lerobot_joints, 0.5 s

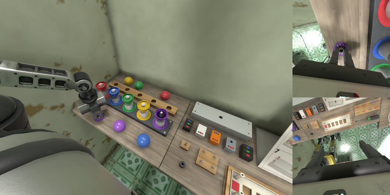R joints 13 124 20 122 -44 97 -143, 265 -305 1211, 0 0 -100, 0 -100 0, 110. L joints 68 96 -102 118 -105 59 -87, 267 431 835, 0 0 -100, 92 -38 0, 16. Torso joints 443. Base. Head 33 46. Camera 108 44 1317, 58 38 -72, 55 -84 0
{"right_j1.pos": 12.9, "right_j2.pos": 124.0, "right_j3.pos": 20.0, "right_j4.pos": 121.6, "right_j5.pos": -43.5, "right_j6.pos": 97.3, "right_j7.pos": -143.0, "right_grip.pos": 100, "left_j1.pos": 68.2, "left_j2.pos": 95.7, "left_j3.pos": -102.3, "left_j4.pos": 117.5, "left_j5.pos": -105.1, "left_j6.pos": 59.3, "left_j7.pos": -86.8, "left_grip.pos": 15, "t1.pos": 442.9, "forward.pos": 0.0, "left.pos": 0.0, "turn_left.pos": 0.0, "pan.pos": 33.1, "tilt.pos": 45.7}

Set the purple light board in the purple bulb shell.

{"right_j1.pos": 12.8, "right_j2.pos": 124.1, "right_j3.pos": 20.0, "right_j4.pos": 121.5, "right_j5.pos": -43.5, "right_j6.pos": 97.3, "right_j7.pos": -143.0, "right_grip.pos": 100, "left_j1.pos": 72.1, "left_j2.pos": 95.9, "left_j3.pos": -94.4, "left_j4.pos": 124.7, "left_j5.pos": -101.4, "left_j6.pos": 71.0, "left_j7.pos": -82.0, "left_grip.pos": 11, "t1.pos": 442.9, "forward.pos": 0.0, "left.pos": 0.0, "turn_left.pos": 0.0, "pan.pos": 33.0, "tilt.pos": 45.7}
